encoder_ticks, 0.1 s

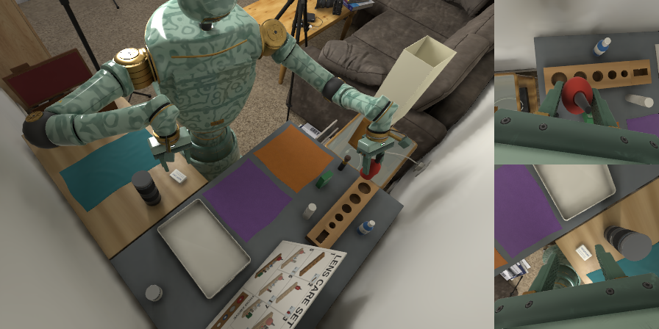R joints 107 58 -82 136 135 -117 -65, 382 -218 220, 10 0 -99, 3 -100 0, 60. L joints 63 40 -23 87 88 -124 -119, 632 378 192, 43 2 -90, 4 -100 0, 44. Torso joints 264. Base. Camera 855 -242 935, -46 27 -85, 42 91 6
3266,2712,1114,3590,3590,714,1311,60,2770,2502,1785,3043,3050,634,699,44,264,0,0,2048

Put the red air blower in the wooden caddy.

3265,2715,1115,3591,3588,715,1309,60,2772,2501,1783,3044,3050,632,702,42,264,1,1,2060
